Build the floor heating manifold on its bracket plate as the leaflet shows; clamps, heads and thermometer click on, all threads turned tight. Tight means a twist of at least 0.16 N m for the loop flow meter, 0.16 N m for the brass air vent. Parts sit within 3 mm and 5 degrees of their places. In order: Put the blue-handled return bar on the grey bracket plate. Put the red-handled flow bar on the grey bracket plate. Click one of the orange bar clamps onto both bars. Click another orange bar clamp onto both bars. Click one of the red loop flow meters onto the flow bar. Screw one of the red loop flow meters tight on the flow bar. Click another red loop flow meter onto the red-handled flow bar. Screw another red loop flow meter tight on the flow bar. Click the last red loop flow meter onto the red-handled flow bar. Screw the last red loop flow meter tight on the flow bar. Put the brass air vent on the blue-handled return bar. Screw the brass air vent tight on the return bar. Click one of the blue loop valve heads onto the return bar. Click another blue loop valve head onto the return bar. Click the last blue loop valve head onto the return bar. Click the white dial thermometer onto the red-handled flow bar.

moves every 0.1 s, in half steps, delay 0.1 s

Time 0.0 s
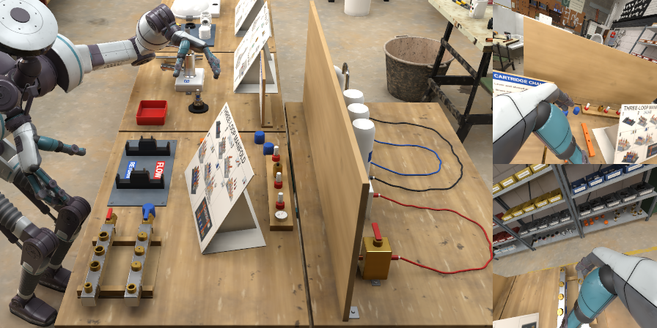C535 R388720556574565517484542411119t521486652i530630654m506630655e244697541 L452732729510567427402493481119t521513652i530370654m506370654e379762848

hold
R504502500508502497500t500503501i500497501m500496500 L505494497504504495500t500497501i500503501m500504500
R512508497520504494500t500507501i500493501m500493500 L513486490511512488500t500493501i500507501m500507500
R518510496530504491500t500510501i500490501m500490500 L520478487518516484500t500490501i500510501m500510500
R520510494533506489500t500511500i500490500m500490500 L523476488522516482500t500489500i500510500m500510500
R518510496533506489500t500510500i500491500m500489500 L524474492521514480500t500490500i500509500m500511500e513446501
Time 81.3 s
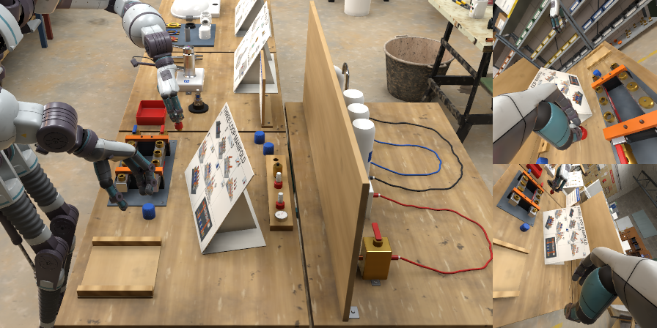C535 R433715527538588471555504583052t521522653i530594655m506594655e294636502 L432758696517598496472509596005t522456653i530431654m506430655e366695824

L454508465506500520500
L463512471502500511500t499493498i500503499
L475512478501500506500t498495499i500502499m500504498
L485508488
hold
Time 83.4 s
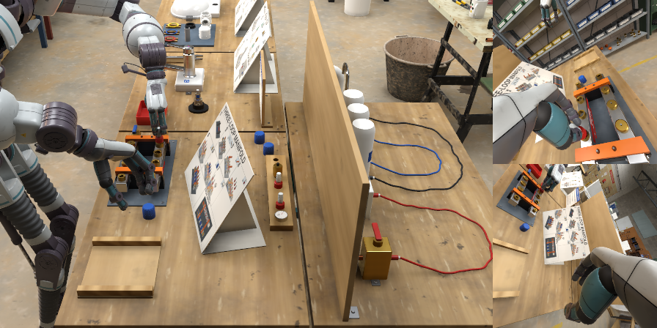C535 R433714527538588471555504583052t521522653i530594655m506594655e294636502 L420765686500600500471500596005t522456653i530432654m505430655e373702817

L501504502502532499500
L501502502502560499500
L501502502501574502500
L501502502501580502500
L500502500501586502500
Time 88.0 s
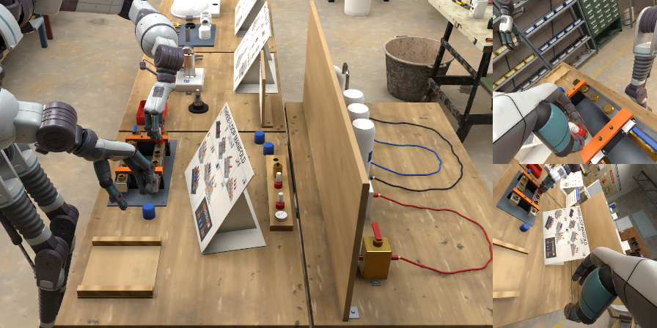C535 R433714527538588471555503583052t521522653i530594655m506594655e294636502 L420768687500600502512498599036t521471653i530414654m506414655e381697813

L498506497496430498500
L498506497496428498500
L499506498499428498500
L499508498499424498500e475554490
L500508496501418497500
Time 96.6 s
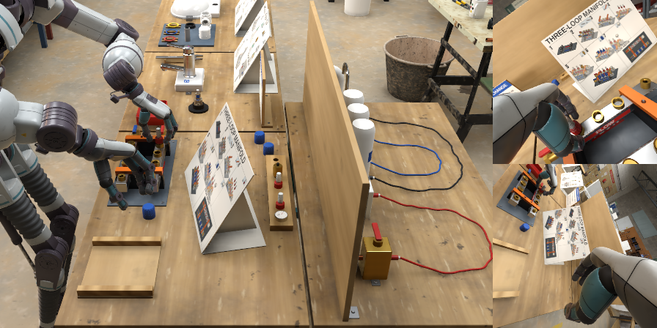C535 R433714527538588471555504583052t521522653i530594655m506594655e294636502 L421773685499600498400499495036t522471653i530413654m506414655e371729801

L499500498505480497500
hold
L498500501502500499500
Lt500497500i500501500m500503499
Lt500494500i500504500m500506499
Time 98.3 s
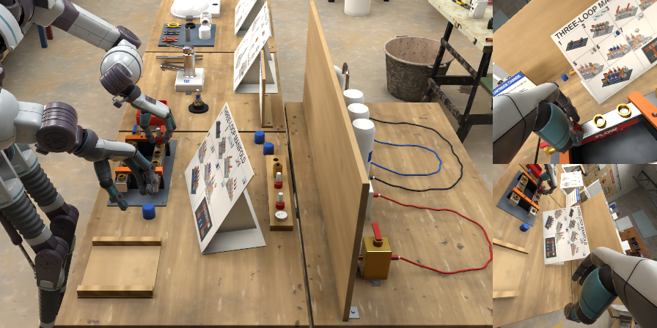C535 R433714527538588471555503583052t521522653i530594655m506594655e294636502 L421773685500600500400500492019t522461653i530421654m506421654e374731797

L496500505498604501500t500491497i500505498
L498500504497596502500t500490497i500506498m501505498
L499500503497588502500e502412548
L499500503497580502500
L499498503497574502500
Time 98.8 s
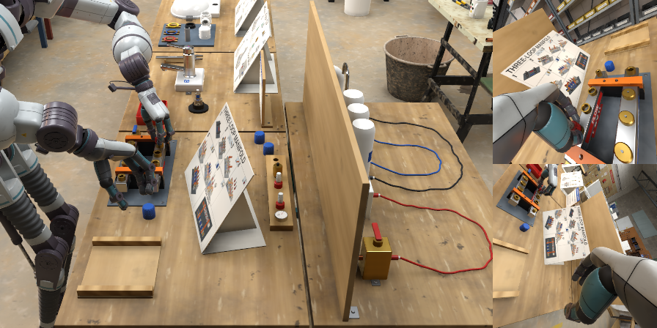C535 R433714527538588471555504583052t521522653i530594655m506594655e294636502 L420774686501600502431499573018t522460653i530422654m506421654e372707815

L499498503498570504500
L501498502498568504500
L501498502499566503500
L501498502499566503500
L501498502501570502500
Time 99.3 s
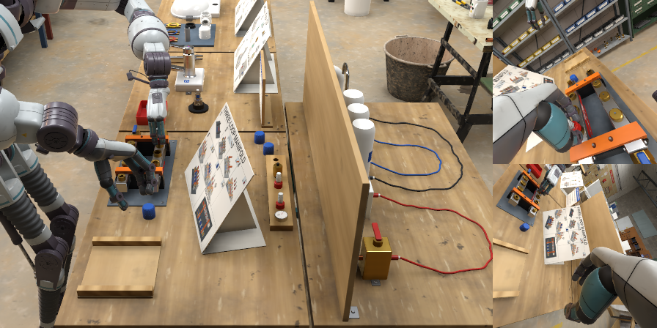C535 R434714527538588471555504583052t521522653i530594655m506594655e294636502 L420774687501600500490500599018t522460653i530422654m506421654e380693815

L501498502501578502500
L501498502501584502500e557502448
L501500502501592502500
L503500501503600501500e574502423
L502498499503604501500
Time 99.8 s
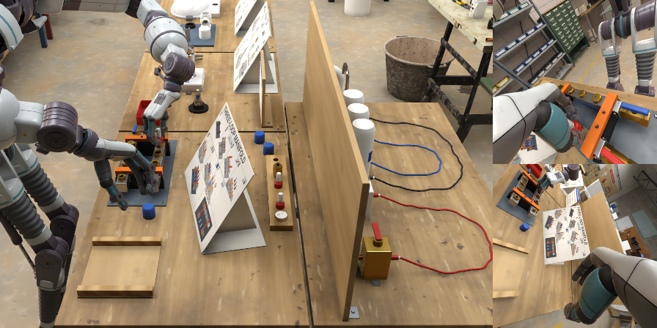C535 R434714527538588471555504583052t521522653i530594655m506594655e294636502 L421774687501600499559500580018t522461653i530422654m506421654e393692804

L502498499506606501500e576492406
L502498499504606500500
L503500498504606500500e564480406
L501500497506606499500
L502498496506600499500e550476417
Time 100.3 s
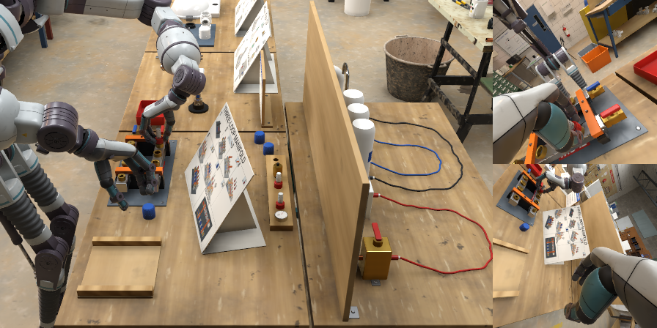C535 R434714527538588471555504583052t521522653i530594655m506594655e294636502 L422774687500600498600500497018t523461653i530423654m506422654e411691782

L501498497504566500500t498489497i499504499
L499500498503526498500
hold
L498498501
L500498500502500499500t498491498i500504499m500503499
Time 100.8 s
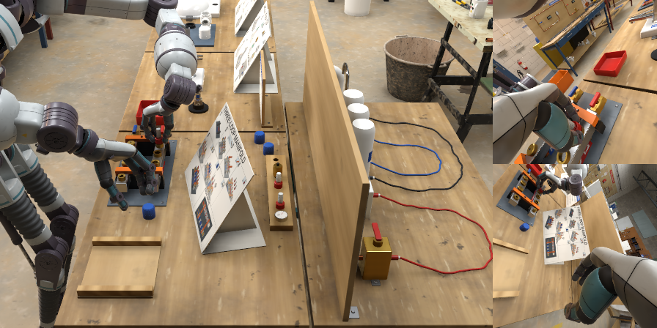C535 R434714527538588471555504583052t521522653i530594655m506594655e294636502 L422774687500600499587500450018t523461653i530422654m506422654e417687771

L500500500502498499500t499497499i500501499m500501499
L498500501502496499500t501500500i500499500m501500500
L498500501502494499500t500501500m500499500
L498500501500494500500t500501500i500499500
L500500500i500499500m500499500
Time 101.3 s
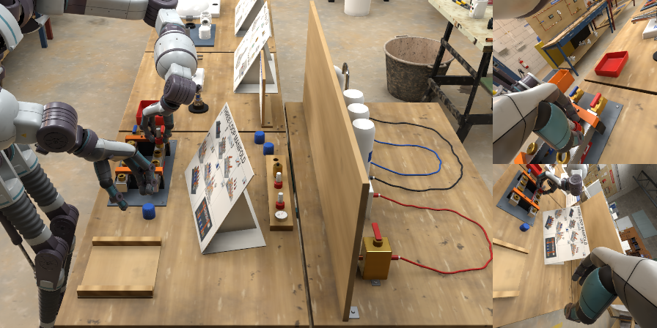C535 R433714527538588471555504583052t521522653i530594655m506594655e294636502 L422774687500600500588500452021t524463653i530421654m506421654e417688771

L500500500500490500500t500502500i500497500m500497500
L498500501500458500500t499507500i500494501m500494500
L498498504499420498500t499508500i500494501m500494500e466514559
L498498504499402498500t499505500
L498498504497396499500t499501500i500499500e445512586
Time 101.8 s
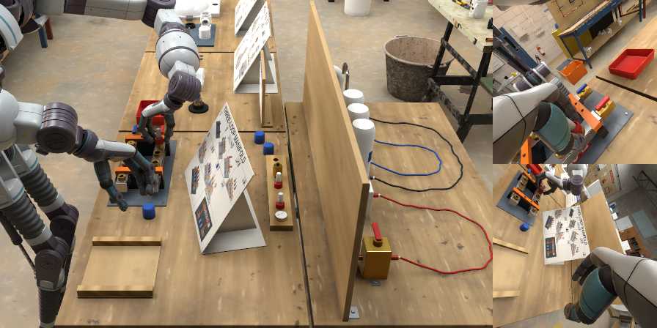C535 R433715526538588471555503583052t521522653i530594655m506594655e294636502 L422774687501600501598500482033t523469653i530415655m506415654e414690778

L495500503497396502500
L497498502496396500500e431508593
L496498500496396500500
L496498500497396499500e424498585
L497500499496404498500
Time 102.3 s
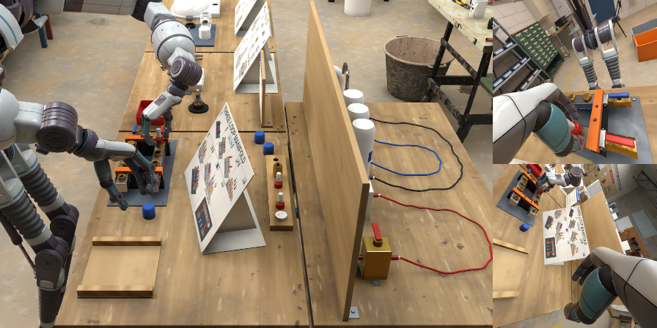C535 R433714527538588471555503583052t521522653i530594655m506594655e294636502 L421774687500600502572499570036t522470653i530414655m506414654e398692800

L499498498494414499500
L496500498494422499500
L496500498496428498500e445516541
L498498497496432498500e437548532
L498500497497432499500e438560522
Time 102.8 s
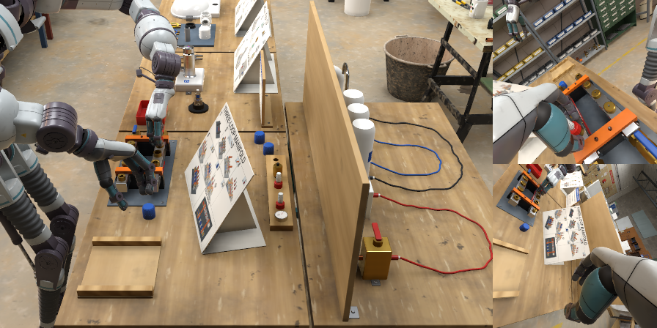C535 R433714527538588471555503583052t521522653i530594655m506594655e294636502 L420773687500600501502499600036t522470653i530414655m506414654e383693814

L499500498499432498500
L499500498500432496500
L498500497500428496500
L500500496501422497500
L502500496501416497500
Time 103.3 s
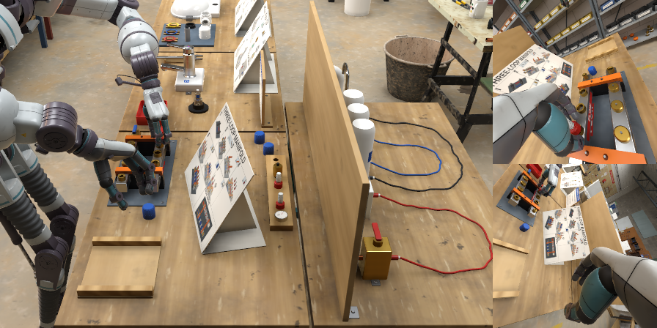C535 R433714527538588471555503583052t521522653i530594655m506594655e294636502 L420774686499600500442499581036t522470653i530414655m506414654e370707816

L504500495500408496500
L504500495500400496500e507596427
L502500496501396497500
L505500497503398498500e533586394
L502500496503430498500
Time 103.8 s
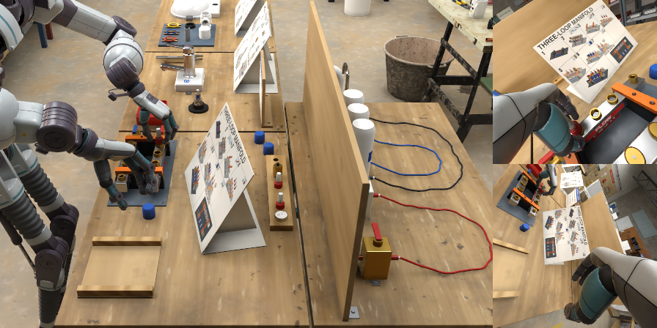C535 R433714527538588471555504583052t521522653i530594655m506594655e294636502 L421774685499600498400499509036t522470653i530414655m506414654e369730802

L501498497505470497500
L497502499
hold
Lt500498500i500502500m500501500
Lt500494500i500505500m500504500
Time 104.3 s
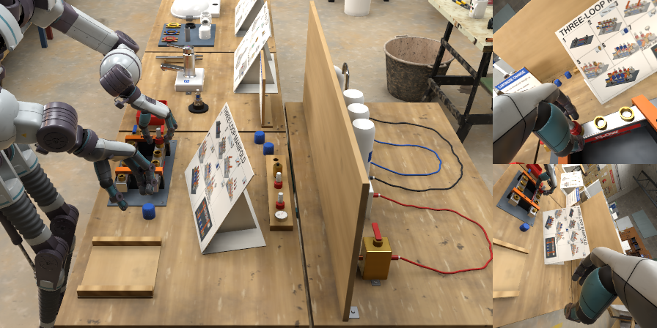C535 R433714527538588471555504583052t521522653i530594655m506594655e294636502 L421774685501600500403500478036t522470653i530414655m506414654e372737791

Li500505500m500505500
Lt500495500i500506500m500505500
Lt500495500i500506500m500505500
Li500506500m500505500
Lt499495500i500500499m499500500
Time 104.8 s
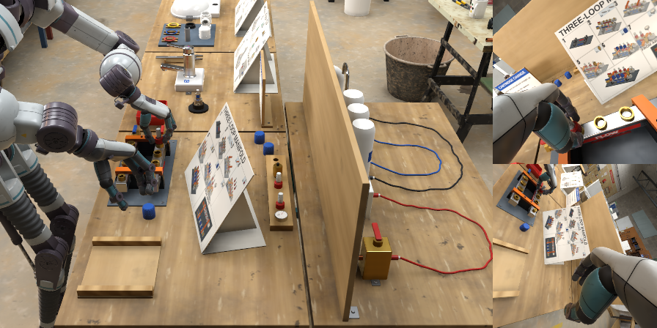C535 R433714527538588471555504583052t521522653i530594655m506594655e294636502 L421774685501600500403501478023t522463653i530421655m506420655e372737791

Lt500497499i500504499m500501499
Lt500493498i500507498m500502499
Lt501489496i499510497m500505498
L500500500500502500500
L498500501500536500500t501489497i499510497e498464542
L497500502501576502500
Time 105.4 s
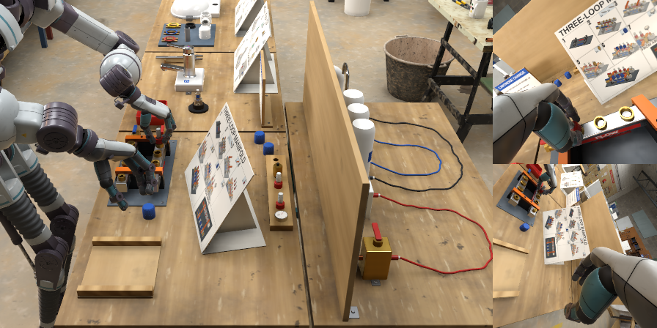C535 R433714527538588471555504583052t521522653i530594655m506594655e294636502 L421774685501600500402501478019t522461653i530422655m506421654e372737791

L496500505500600500500e481400602
L496500505498604501500t501489497
L496498505497598502500
L498498504497590502500e501410554
L498500504497584502500
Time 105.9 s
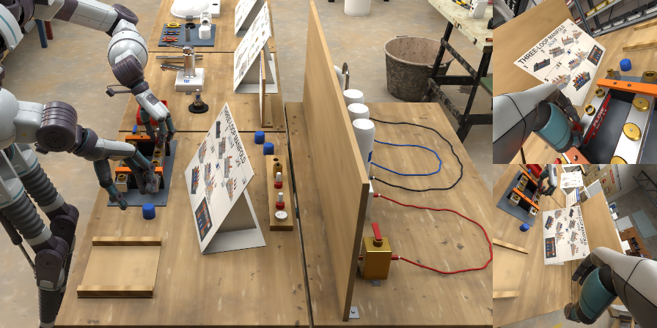C535 R433714527538588471555504583052t521522653i530594655m506594655e294636502 L420774685501600502418500557019t522461653i530423655m505421654e370715812

L499498506498578504500
L500498504498572504500
L502498503499568503500
L502498503498568501500
L502498503499568503500
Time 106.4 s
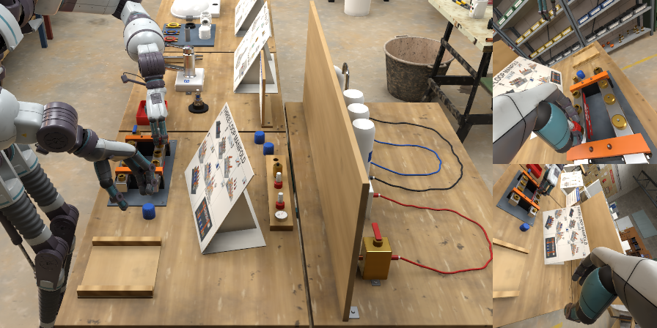C535 R433714527538588471555504583052t521522653i530594655m506594655e294636502 L420774686501600501475499597019t521461653i530423655m505421654e377697816

L502498503499570503500
L503498501501576502500
L503498501501582502500e558498450
L503498501503590501500
L503498501503600501500
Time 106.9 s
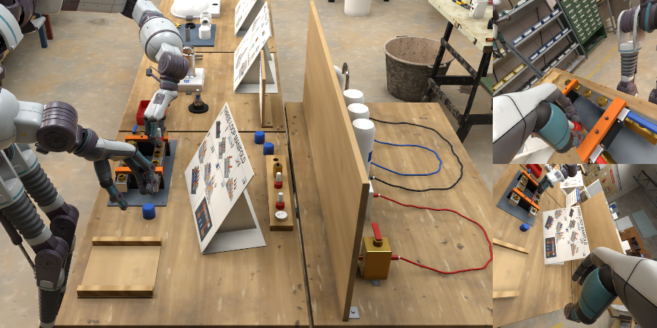C535 R433714527538588471555504583052t521522653i530594655m506594655e294636502 L420774687501600499541500591019t522461653i530423655m505422654e388694808

L504498500504604502500e580498412
L505498497504606502500
L505498497504606500500e574488404
L505498497504606500500
L504498495504606500500e560478408
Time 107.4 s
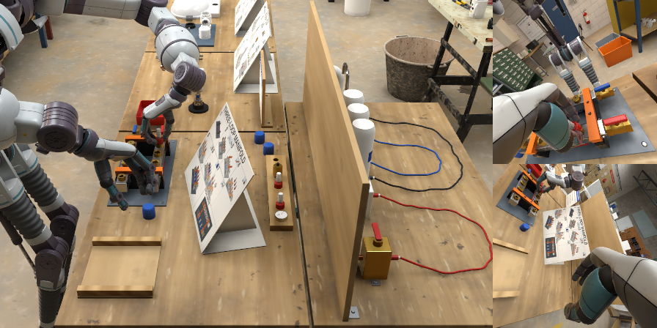C535 R434714527538588471555504583052t521522653i530594655m506594655e294636502 L421774687501600498598500520019t522462653i530423655m505422654e406694788

L503498493504606500500
L501498494504576500500
L500498496504534500500
Lt499488497
L500498500
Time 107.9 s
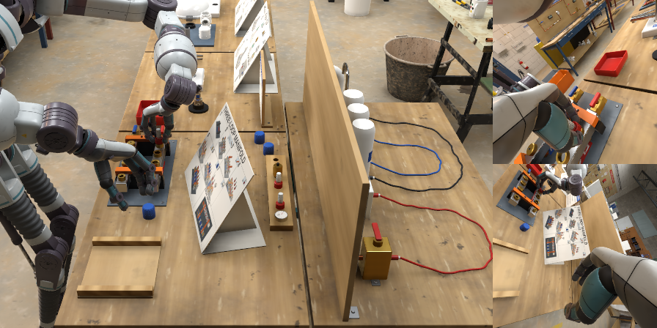C535 R434715526538588471555504583052t521522653i530594655m506594655e294636502 L422774687500600500587500450019t523462653i530423655m505422654e416690772

Lt499489497i500508498
L499498498500498500500t500495499i500503499m500501500
L499498498500496500500t501500500i500499500m500499500
L500500500500496500500t501501500
L500500500500494500500i500499500
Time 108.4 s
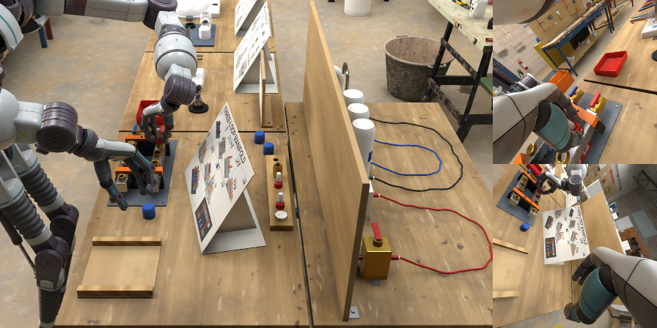C535 R433714527538588471555504583052t521522653i530594655m506594655e294636502 L422774687500600500587500451020t522463653i530423655m505421654e416690772

L500500500500494500500t500501500i500499500m500499500
L500500500500494500500t500502500i500498500m500498500
L498498501499466498500t500506500i500493500m500494500e490500522
L498498501499426498500t500506500i500493500m500494500
L498498504500404500500t499504500e456516572
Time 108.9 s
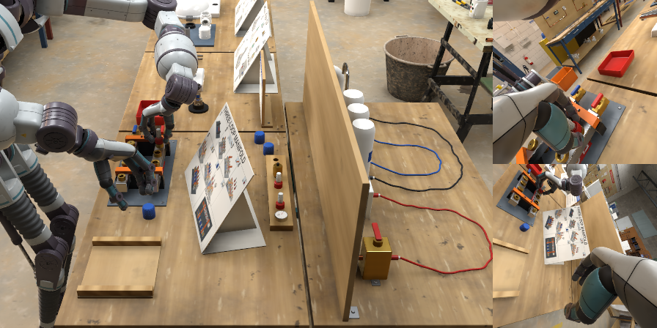C535 R433715526538588471555503583052t521522653i530594655m506594655e294636502 L422774687500600500593500462027t522466653i530419655m505418654e415691774

L496500505498398501500
L497498502497396499500e436512590
L494500501496394500500
L496498500496396500500e425502592
L496500500496396500500
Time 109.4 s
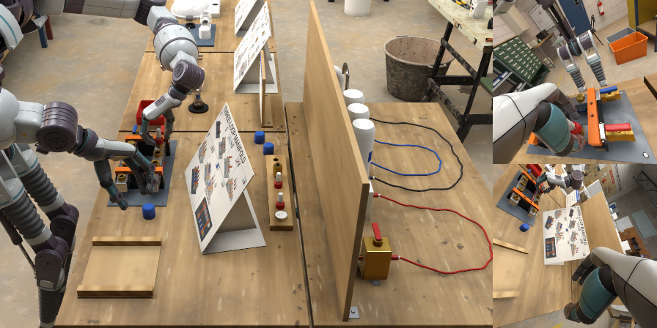C535 R433714527538588471555503583052t521522653i530594655m506594655e294636502 L421774687501600502586498552035t522470653i530414655m505414654e401694794

L497498499496402498500
L496500500494410499500e435494566
L497498499494416499500
L498498497496424500500e441518542
L498498497497430499500e441536530
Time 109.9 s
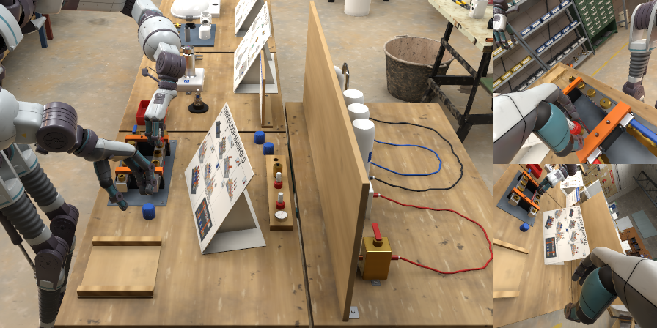C535 R433714527538588471555503583052t521522653i530594655m506594655e294636502 L420774687500600501516499599035t522470653i530414655m505414654e385693812

L496502498498430497500
L496502498498430497500
L499500498499432498500
L501500497499430498500
L500500496500422496500
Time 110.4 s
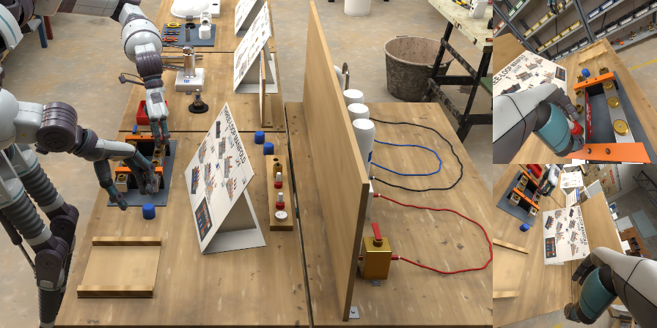C535 R433714527538588471555503583052t521522653i530594655m506594655e294636502 L420774686499600500453499588035t521470653i530414655m505414654e373703817

L500500496501414497500
L502500496501408497500e494586449
L504502495501400497500
L504502495502396496500e520600407
L502502496503398498500e536588395
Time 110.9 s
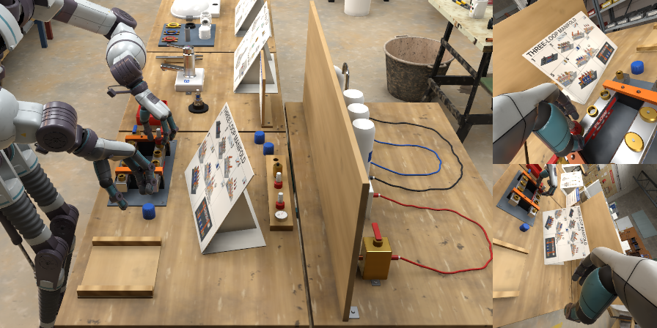C535 R433714527538588471555504583052t521522653i530594655m506594655e294636502 L420774685499600499404499528035t521470653i530414655m505414654e369723807

L502500496503430498500
L501500497505470497500
hold
hold
Lt500497500i500502500
